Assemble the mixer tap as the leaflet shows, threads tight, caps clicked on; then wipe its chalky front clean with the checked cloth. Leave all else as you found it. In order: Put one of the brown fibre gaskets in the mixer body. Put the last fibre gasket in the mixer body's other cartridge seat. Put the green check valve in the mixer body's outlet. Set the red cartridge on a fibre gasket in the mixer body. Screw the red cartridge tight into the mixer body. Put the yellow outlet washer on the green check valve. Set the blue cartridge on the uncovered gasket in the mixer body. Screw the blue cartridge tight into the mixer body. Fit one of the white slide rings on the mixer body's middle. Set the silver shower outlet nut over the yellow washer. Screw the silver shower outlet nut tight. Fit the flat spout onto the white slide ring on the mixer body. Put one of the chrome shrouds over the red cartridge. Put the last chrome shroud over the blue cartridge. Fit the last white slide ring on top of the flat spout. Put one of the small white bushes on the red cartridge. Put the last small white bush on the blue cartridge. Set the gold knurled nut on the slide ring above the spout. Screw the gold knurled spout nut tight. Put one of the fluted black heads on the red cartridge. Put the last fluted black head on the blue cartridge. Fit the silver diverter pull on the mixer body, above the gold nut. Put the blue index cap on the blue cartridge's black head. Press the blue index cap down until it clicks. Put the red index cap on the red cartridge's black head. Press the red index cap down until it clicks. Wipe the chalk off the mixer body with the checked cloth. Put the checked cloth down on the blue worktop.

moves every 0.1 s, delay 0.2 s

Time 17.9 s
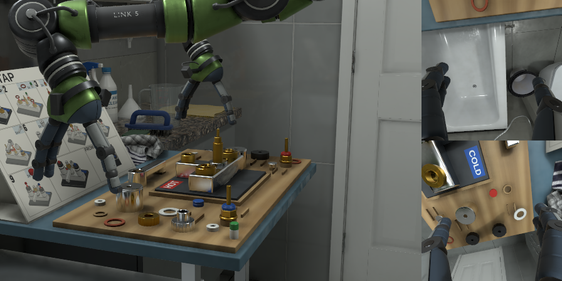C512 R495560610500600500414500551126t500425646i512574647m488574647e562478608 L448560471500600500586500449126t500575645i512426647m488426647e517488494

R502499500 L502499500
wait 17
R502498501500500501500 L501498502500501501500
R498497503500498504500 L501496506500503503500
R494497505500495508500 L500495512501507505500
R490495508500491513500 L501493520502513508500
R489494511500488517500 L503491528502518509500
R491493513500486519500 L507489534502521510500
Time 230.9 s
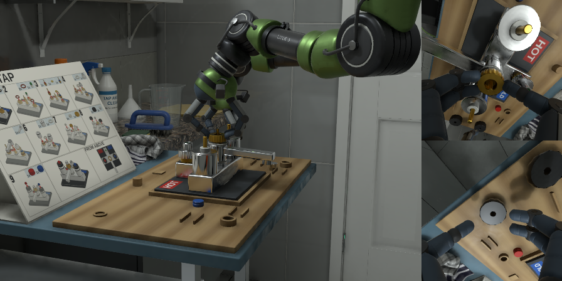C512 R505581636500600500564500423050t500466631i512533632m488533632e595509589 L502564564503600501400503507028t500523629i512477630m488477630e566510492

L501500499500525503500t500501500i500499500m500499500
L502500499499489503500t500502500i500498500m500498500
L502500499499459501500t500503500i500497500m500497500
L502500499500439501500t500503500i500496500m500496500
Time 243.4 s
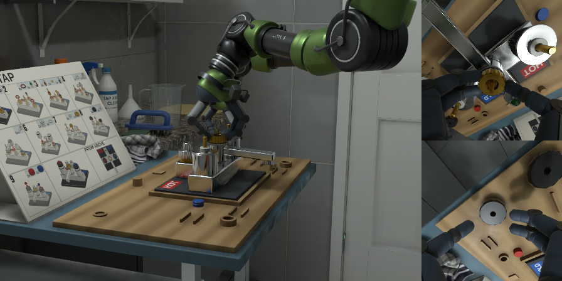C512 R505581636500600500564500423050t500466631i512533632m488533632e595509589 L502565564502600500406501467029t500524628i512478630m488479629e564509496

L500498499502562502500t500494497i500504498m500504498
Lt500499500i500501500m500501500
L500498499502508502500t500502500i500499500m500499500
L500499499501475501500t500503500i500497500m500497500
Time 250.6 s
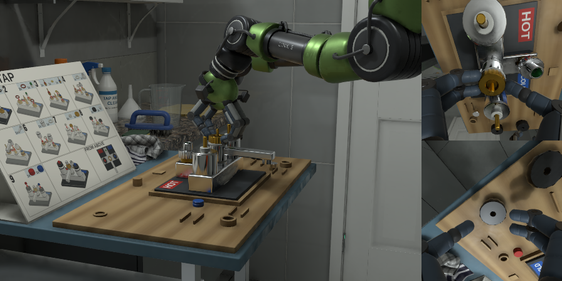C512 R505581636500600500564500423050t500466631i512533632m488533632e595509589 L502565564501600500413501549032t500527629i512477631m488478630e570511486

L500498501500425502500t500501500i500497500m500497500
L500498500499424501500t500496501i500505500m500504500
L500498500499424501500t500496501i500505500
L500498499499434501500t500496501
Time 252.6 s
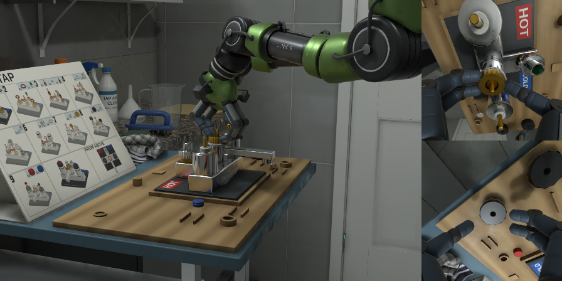C512 R505581636500600500564500423050t500466631i512533632m488533632e595509589 L502566564501600499420501560028t500524628i512478630m488479630e570511486

Lt500491496i500508497
L500499499501499501500t500496499i500504499m500503499
L500499499501496501500t500501500i500499500m500499500
L500499499500481500500t500502500i500498500m500498500
L500500499500460500500t500503500i500497500m500497500
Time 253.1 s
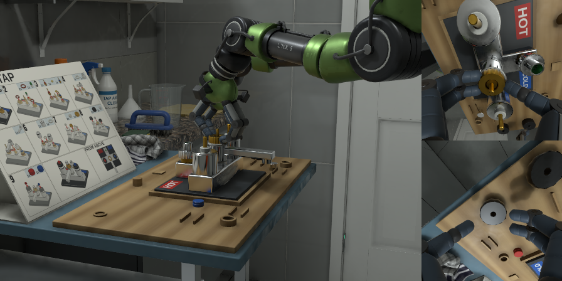C512 R505581636500600500564500423050t500466631i512533632m488533632e595509589 L502565564500600500420500561029t500524629i512478631m488479630e570511485

L501500499500442500500t500504500i500496500m500496500
L501499500500431501500m500497500
L500498500500427501500i500497500m500497500
L500498501500425502500t500499500i500501500m500501500
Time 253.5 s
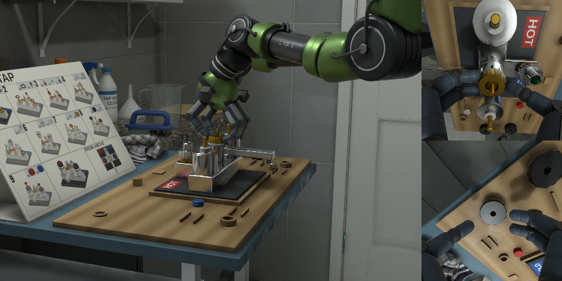C512 R505581636500600500564500423050t500466631i512533632m488533632e595509589 L502566563501600500405501531035t500528629i512475631m488476630e569511488

L500498500499424501500t500495500i500505500m500505500
L500498500499424501500m500505500
L500498499499440500500t500495500i500504500
L500498499498465500500t500499499i500501499m500500499
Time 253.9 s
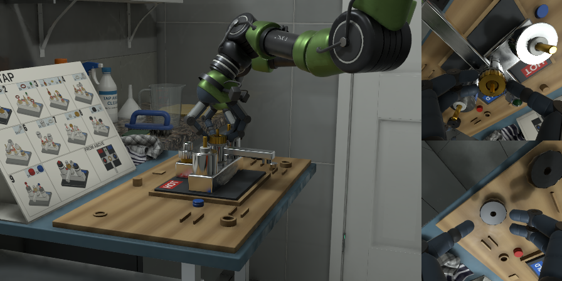C512 R505581636500600500564500423050t500466631i512533632m488533632e595509589 L502566564501600501412501452036t500528629i512475631m488475630e563508498

L501499499499501500500t500494497i500504498m500503498
L501499499499534500500t500489494i500508496m500507497
L502499499500557499500t500488494i500509496m500508497
L501499499500569500500t500487494i500511496m500509497
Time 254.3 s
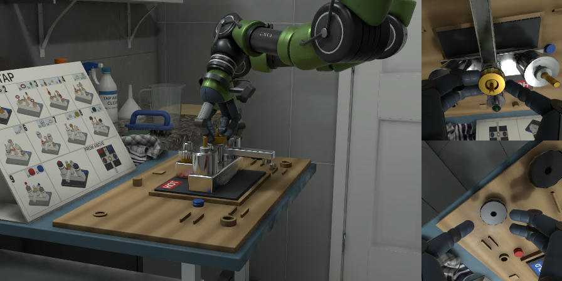C512 R505581636500600500564500423050t500466631i512533632m488533632e595509589 L502565564500600500445500417030t500525629i512478630m488478630e558506505

L501499498500574500500
L501499498500576501500i500510496
L501499498501575501500t500488495
L501499498501574501500t500489495i500509496m500508497
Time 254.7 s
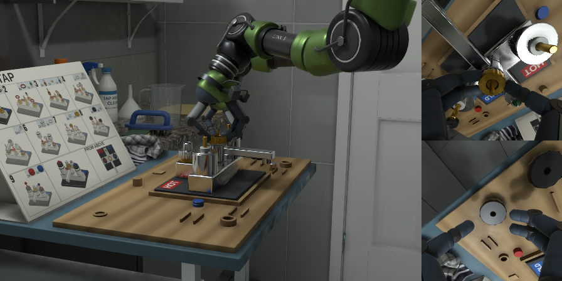C512 R505581636500600500564500423050t500466631i512533632m488533632e595509589 L502566564502600500405502469028t500524628i512478630m488480630e564509496

L500498498502560502500t500494498i500505498m500504499
Lt500499500i500500501m500500501
L500499499501504502500t500502500i500499500m500499500
L500499499501471501500t500503500i500497500m500497500
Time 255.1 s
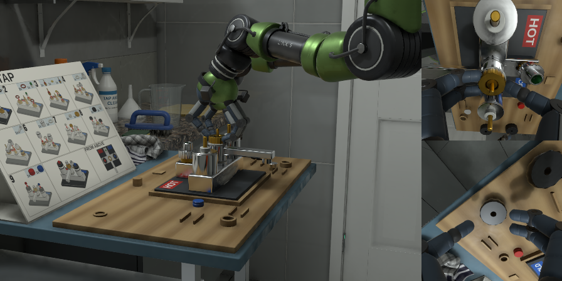C512 R505581636500600500564500423050t500466631i512533632m488533632e595509589 L503566564502600499412502547028t500524628i512478631m488479630e569511487

L500500499500447500500t500504499i500496499m500496499
L500499500500433501500
L500499500500427501500
L500498501500425502500t500499500i500498500m500497500
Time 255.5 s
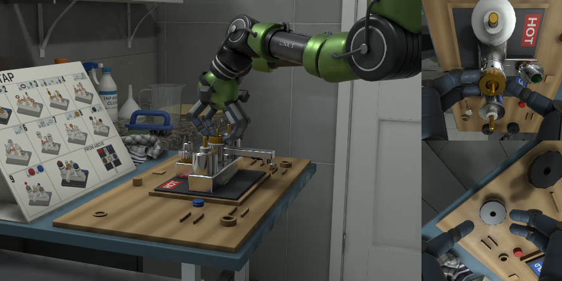C512 R505581636500600500564500423050t500466631i512533632m488533632e595509589 L503566564501600500406501534034t500528629i512476631m488477630e569511487

L500498500499425502500t500494501i500505500m500504501
L500498500499425501500t500492501i500505500m500504501
L500498499499436501500t500496501i500505500
Lt500499500i500500499m500500499
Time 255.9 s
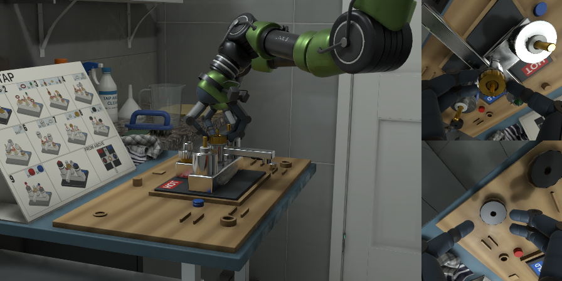C512 R505581636500600500564500423050t500466631i512533632m488533632e595509589 L502566564501600501410501456036t500528628i512474631m488475630e564509498

L502499499499492500500t500495497i500504498m500503498
L502499499499527499500t500489494i500508497m500507497
L502499499500553499500t500486492i500510496m500509496
L502499499500568499500
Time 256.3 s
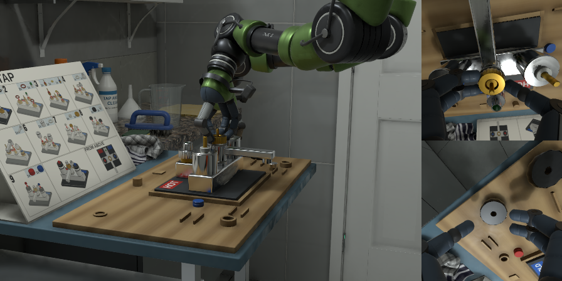C512 R505581636500600500564500423050t500466631i512533632m488533632e595509589 L502565564499600500445500416031t500525630i512477630m488478630e559506505

L501499498500574500500t500486493i500511496m500509497
L501499498500576501500
L501499498500576501500
L501499498501575502500
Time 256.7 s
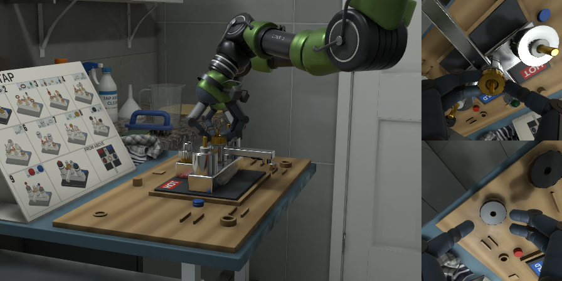C512 R505581636500600500564500423050t500466631i512533632m488533632e595509589 L502566564502600500406502465028t500524628i512478630m488479629e564509497

L500498498502565502500
L500498499502544502500
L499498499502523502500
hold
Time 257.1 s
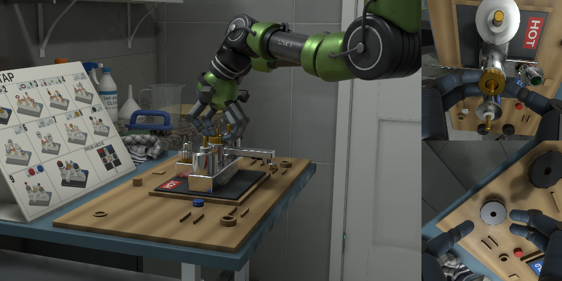C512 R505581636500600500564500423050t500466631i512533632m488533632e595509589 L502566564502600499410502544028t500524628i512478630m488479630e569511487

hold
hold
L499499499501499501500t500489495i500509496m500508497
L500499499501494501500t500495498i500504498m500503499
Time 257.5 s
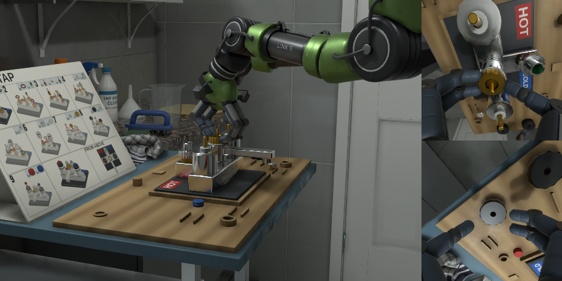C512 R505581636500600500564500423050t500466631i512533632m488533632e595509589 L502566564501600499420501560028t500524628i512478630m488479630e570511486

L500499498500475501500t500501500i500499500m500499500
L500499498500455501500t500502500i500498500m500498500
L500499499500438501500t500503500i500497500m500497500
L500499499500429501500t500503500i500496500m500496500
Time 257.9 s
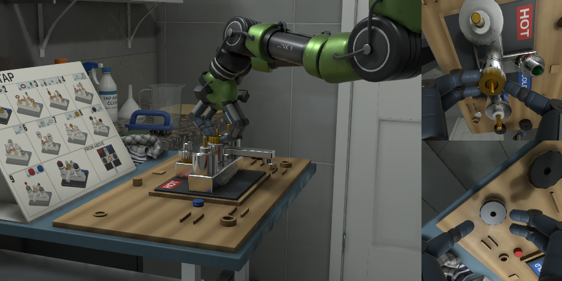C512 R505581636500600500564500423050t500466631i512533632m488533632e595509589 L502566564501600500416501554030t500525629i512477630m488479630e570511486

L500499500500425501500
L500498501500424501500t500497501i500504500m500503501
L500498501499425501500
L500498500499428501500t500496500m500505500
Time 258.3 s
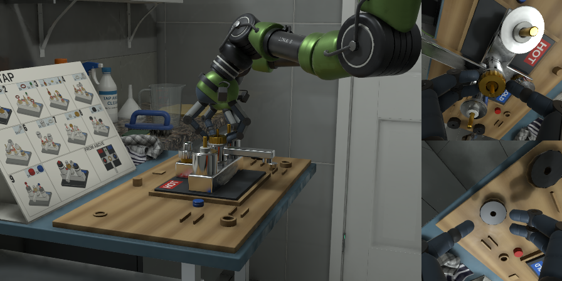C512 R505581636500600500564500423050t500466631i512533632m488533632e595509589 L502566563501600500401501485037t500528629i512474631m488475630e566510493

L500498499499447501500t500499499i500500499m500500499
L501498499499474500500t500494497i500503498m500503498
L501499499499511500500t500488494i500507497m500507497
L501499499500542499500t500486492i500510496m500510496
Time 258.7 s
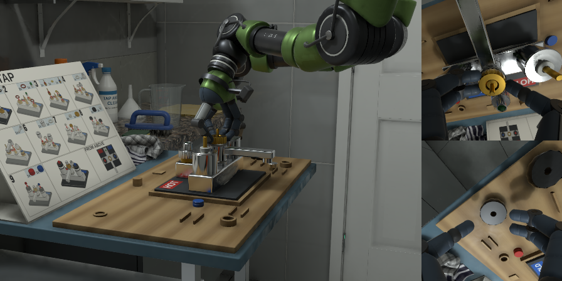C512 R505581636500600500564500423050t500466631i512533632m488533632e595509589 L502566564500600501440501420031t500526630i512477631m488478631e559506504

L502499499500562500500t500487493
L502499498500572500500t500486493i500510496m500510496
L502498498500575501500t500487494
L501498498500576501500
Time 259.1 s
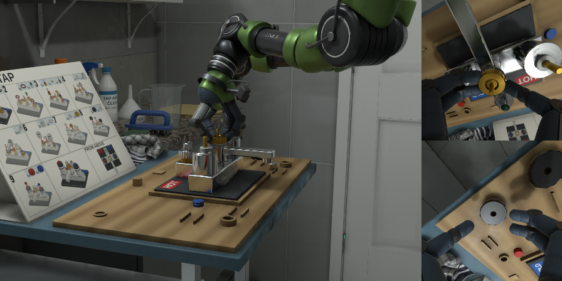C512 R505581636500600500564500423050t500466631i512533632m488533632e595509589 L502566564501600501421501438029t500524628i512478630m488479630e561507501

L501498498501576502500
L501498498501573502500
L500498498502556503500
hold
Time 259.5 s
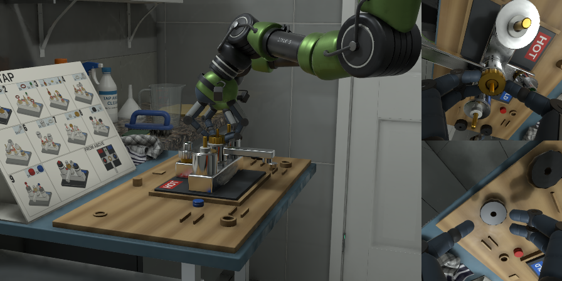C512 R505581636500600500564500423050t500466631i512533632m488533632e595509589 L502566564503600499401503516028t500524628i512478630m488479630e567510490

L499498498502515502500
hold
hold
hold
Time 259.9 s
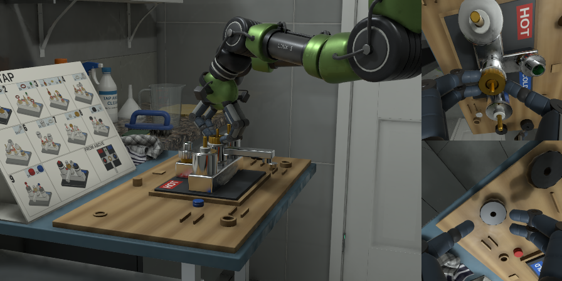C512 R505581636500600500564500423050t500466631i512533632m488533632e595509589 L503566564501600500419501559028t500524628i512478630m488480630e570511485

hold
L499498498500499501500t500492497i500507498m500506498
L499498498500494501500t500499500i500501500m500501500
L499499498500475501500t500501500i500499500m500499500
L500499498500455501500t500502500i500497500m500497500
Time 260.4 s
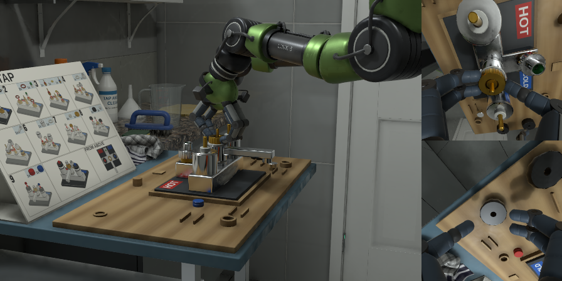C512 R505581636500600500564500423050t500466631i512533632m488533632e595509589 L503566564501600500420501560028t500524629i512478630m488479630e570511485

L500499499500438501500t500503499i500496499m500496499
L500498500500430501500i500496500m500497500
L500498501500426502500t500502499m500498500
L500498501500425502500t500498501i500503501m500503501
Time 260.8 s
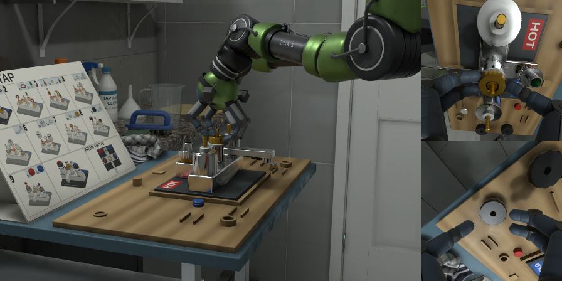C512 R505581636500600500564500423050t500466631i512533632m488533632e595509589 L503566563501600499403501525034t500527629i512476630m488477630e568511488

L500498501499425501500t500496501i500504500m500505500
L500498500499427501500i500505500m500505500
L500498499499447500500t500500501i500501500m500501500
L500499498499474500500t500496498i500503499m500502499
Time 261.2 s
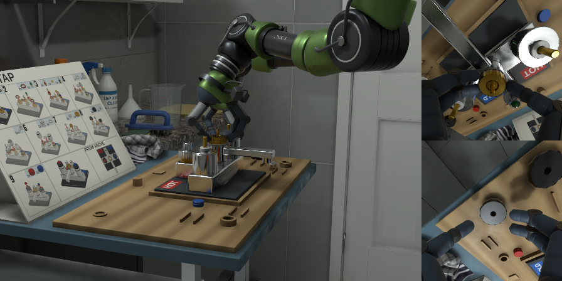C512 R505581636500600500564500423050t500466631i512533632m488533632e595509589 L502566564500600501415501447034t500527629i512476631m488477631e563508499

L501499498499511500500t500490495i500506497m500506497
L501499499500542500500t500486492i500509496m500510495
L502499499500562500500
L502499498500572500500t500487494i500511496m500510496
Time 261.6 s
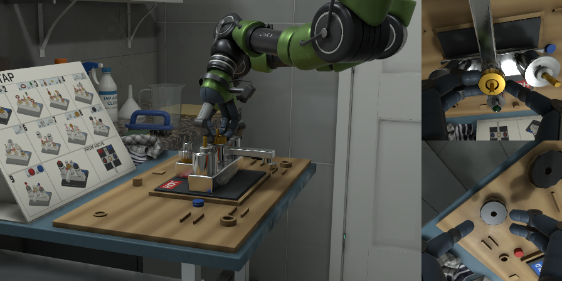C512 R505581636500600500564500423050t500466631i512533632m488533632e595509589 L502566564500600500443500418030t500525629i512478630m488479630e559506505

L501499498500576500500
L501499497500577501500
L501499497501576502500
L501499496501574502500
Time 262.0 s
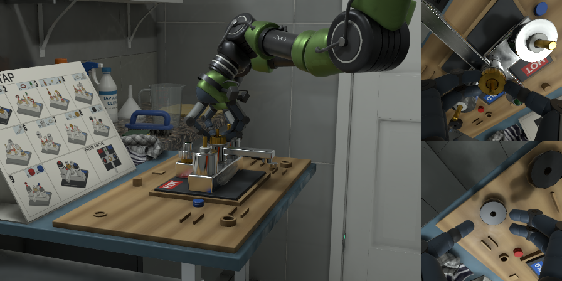C512 R505581636500600500564500423050t500466631i512533632m488533632e595509589 L502566564502600500403502474028t500524628i512478630m488480630e565509495

L499498494501556502500
L497498493502534503500
hold
Lt500491496m500502499
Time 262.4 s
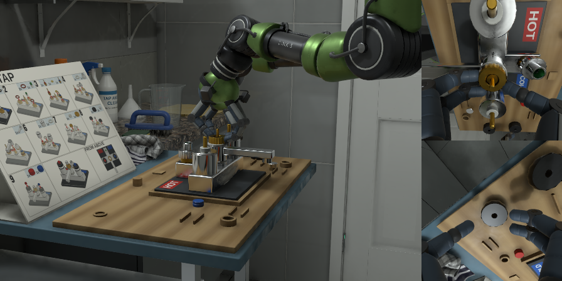C512 R506581637500600499564500423050t500466631i512533632m488533632e595509589 L503566566502600499413502550023t500522627i512476631m488487629e569511487

L495498492500503501500t500492497i500512496m500501499
Lt500493497i500511496m500500499
Lt500494498i500510497m500499499
Lm500498499
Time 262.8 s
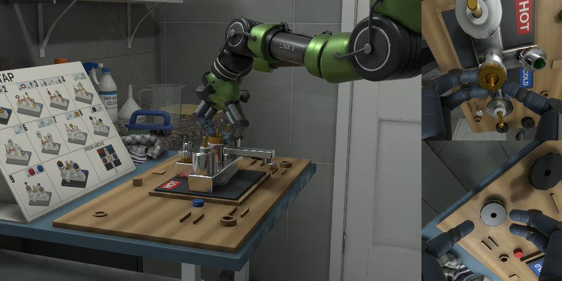C512 R506581636500600499564500423050t500466631i512533632m488533632e595509589 L504566566500600500420500560022t500521627i512476631m488488629e570511486

R500502497 Lt500497499i500506499m500499500
R500510496501500500500 L495498491500502500500t500499500i500502500m500499500
R499517496 Lt500501500i500499500
R499521496 L495498491500502500500t500503500i500498500m500497500
R499519496t500506498i500494498m500494498 L495495491t500504499i500497499m500495499
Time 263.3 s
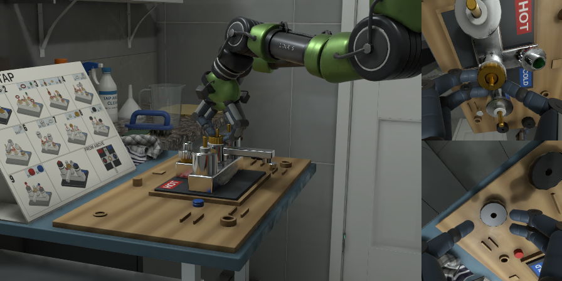C512 R506582636500600499564500423050t500466631i512533632m488533632e595509589 L504566566500600500420500560023t500522628i512475632m488488629e570511486

R500514497t500512498i500489498m500488498 L495486490t500507500i500495499m500489500
R500508497t500503500i500499500m500499500 L494476486500499500500t500497500i500503499m500493500
Rt500500499i500501499m500500499 L491466476500495500500m500495499
Rt500502497i500499498m500499498 L490467469501489500500i500507500m500500499
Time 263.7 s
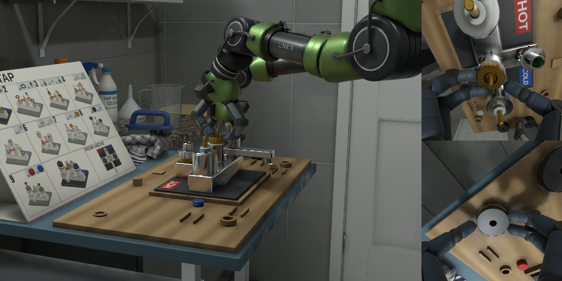C512 R505589636500600500564500423041t500471630i512529631m488529631e593509589 L503565566500600500421500561031t500526628i512471631m488485630e570511486

Rt500504497i500497498m500497498 L487477459500483500500t500498501i500505500m500499500
R501497501 L485487451500479500500t500500501m500499501
R501488500t500505499i500495499m500496499 L483494446500477500500m500499501
R501477495 L483497443500476500500
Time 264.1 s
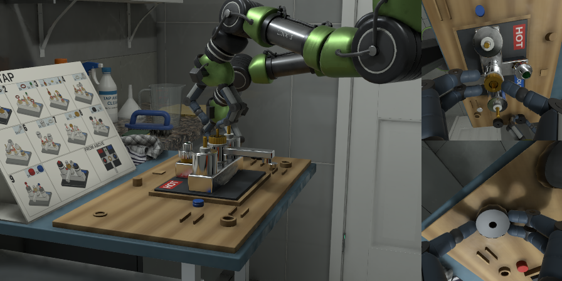C512 R505590635500600500564500423041t500471628i512529630m488529630e593509589 L499555556500600500415500553026t500522628i512477631m488480629e571511483

R499465484 L482498442499476501500
R498460471 L482498442499476500500
R496460456 L482498442499476500500
R495463447500500499500 L482498442499476500500
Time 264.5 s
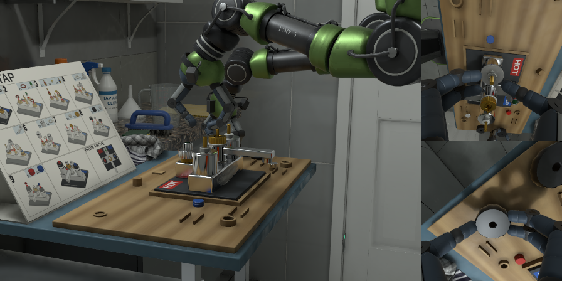C512 R505584634500600500564500423040t500472629i512529630m488528630e595509589 L494554539501600501404500529026t500522629i512478631m488479630e575512478

R494465441 L482498443499476501500
R494466439 L482498443499476501500
R494467438 L482498443499476501500
R494467438 L483498446499477500500
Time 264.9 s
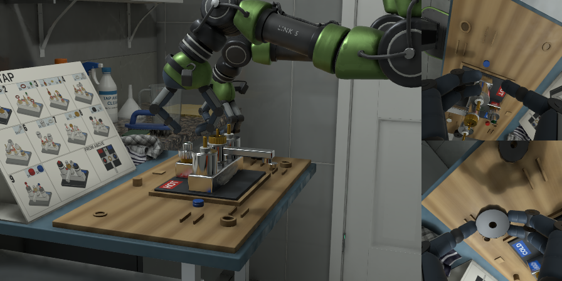C512 R503572619500600501564501423040t500472629i512529630m488528630e598510585 L488553521501600501400501503026t500522629i512478631m488479630e578512476

R494468438 L485498451499479500500
R494469438 L487498459499482500500
R494474436499499500500 L491498468499486500500
R494479434 L494498478499491501500
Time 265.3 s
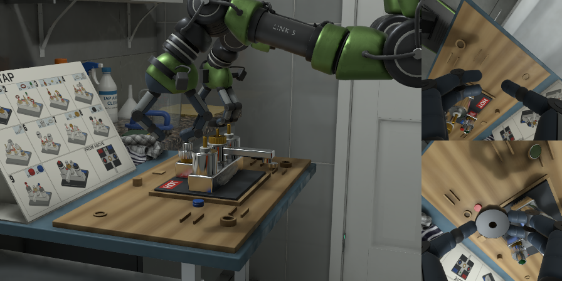C512 R501561599500600501564501423040t500472629i512529630m488528630e599510581 L482553503500600501403501478026t500522629i512478631m488479630e578512476

R493485432 L497499488
R494491432
R494496432 L501499499500499500500
R494499434 L501499500
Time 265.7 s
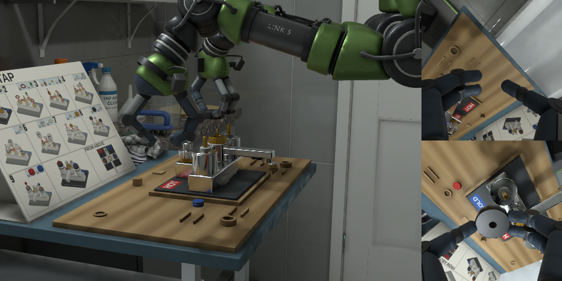C512 R499554578500600501564501423040t500472629i512529630m488528630e595510578 L479553494500600500406500465026t500522629i512478631m488479630e577512477

R494501440
R496503450
R497503462
R499502474
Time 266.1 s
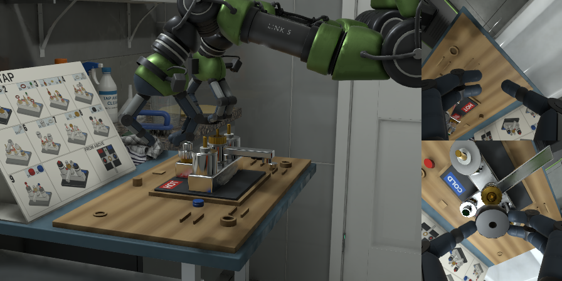C512 R496554557500600501564501423040t500472629i512529630m488528630e589508572 L479553494500600500407500464026t500522629i512478631m488479630e577512477

R500500486
hold
R501499499
hold
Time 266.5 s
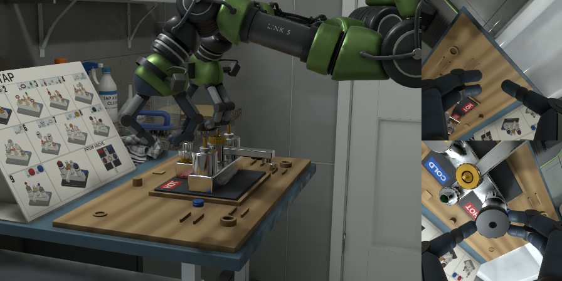C512 R495555547500600501564500423040t500472629i512529630m488528630e585506568 L479553494500600500407500464026t500522629i512478631m488479630e577512477

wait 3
R501500501 L501499501
R502500502
hold
L502499501
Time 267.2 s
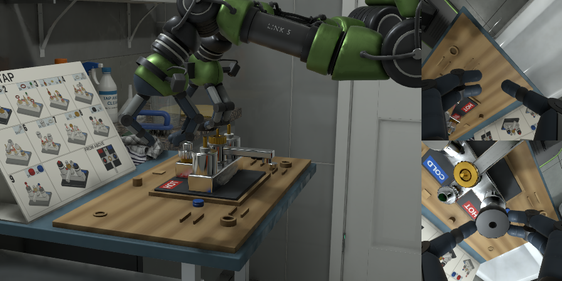C512 R495555546500600500564500424040t500472629i512529630m488528630e585506568 L479553494500600500407500464026t500522629i512478631m488479630e577512477

hold
R501499500
hold
R501501500
R501505499
R501508498501500500500
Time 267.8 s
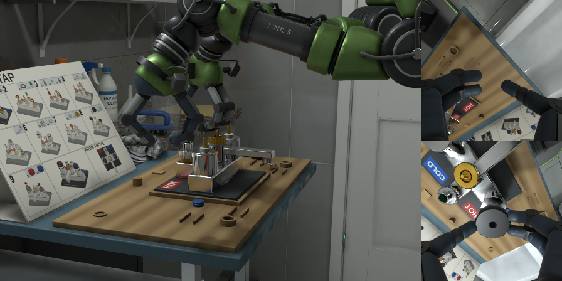C512 R495555546500600500564500424040t500472629i512529630m488528630e585506568 L479553494500600500407500465026t500522629i512478631m488479630e577512477

R501508498
R501507499
R501507500
R501506500
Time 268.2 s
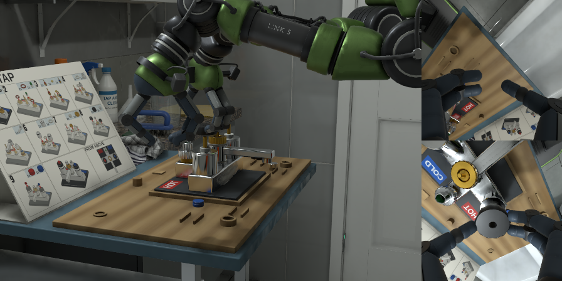C512 R495557546500600501564500424040t500472629i512529630m488528630e585506568 L479553494500600500407500465026t500522629i512478631m488479630e577512477

hold
hold
hold
R502505500
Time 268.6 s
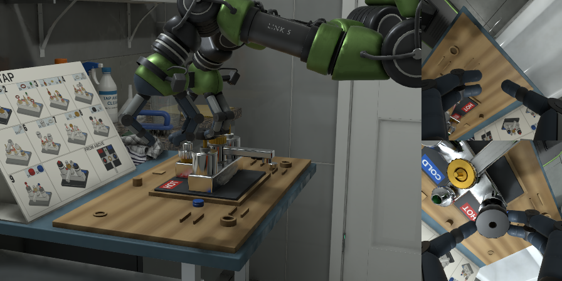C512 R495559546500600501564501423040t500472629i512529630m488528630e585506567 L479553494500600500407500465026t500522629i512478631m488479630e577512477

R502510501
R502514501
R501513501t500504499i500496499m500497500
Rt500501500i500499500m500499500
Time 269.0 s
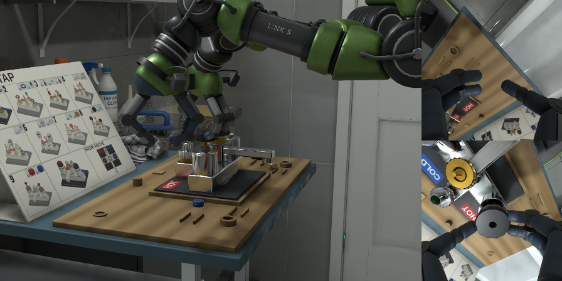C512 R495560546500600501564501424040t500472629i512529630m488528630e585506567 L479553494500600500407500465026t500522629i512478631m488479630e577512477

R501503500500501500500t500499500i500501500m500501500
Rt500498500i500502500m500502500
R501498500t500497501i500503502m500504501 L501500502500501500500
R502490501t500497501i500503502 L503504506500503500500
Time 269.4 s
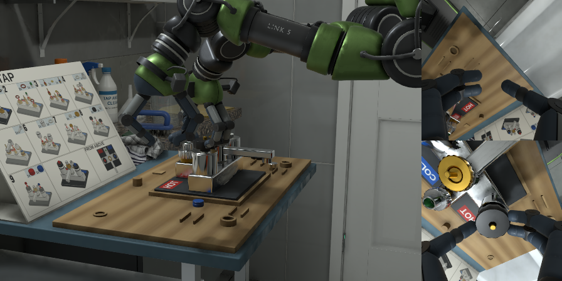C512 R495564546500600501564501423041t500471629i512529630m488529630e585506567 L479553494500600500407500465026t500522629i512478631m488479630e577512477

R503482504i500502501 L505509513500507500500
R508476516t500498501 L509518522500513500500
R514476530500499500500 L513524530500517500500
R519485545500498500500m500501501 L516530537500521500500
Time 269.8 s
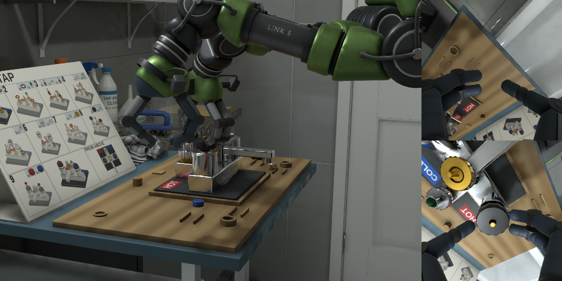C512 R495561546500600501564501423048t500468630i512532632m488532631e585506568 L479554496500600500406500467026t500522629i512478631m488479630e577512477

R524496555500497500500 L517532540500523501500
R526504561500497500500 L516533541501524501500
R527508562500496500500 L516534541501524501500
R527510562500497500500 L516534541501524500500
